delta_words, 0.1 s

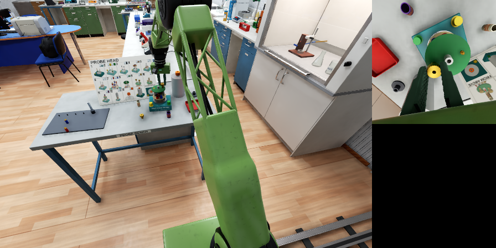R -151 517 910, -1 100 -1, -100 -1 4, 23. Base. Camera 679, 0 69 73, 100 0 0

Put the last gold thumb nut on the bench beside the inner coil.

R right 1 up 2 away 1 tipaway 0 close 5 B500500500
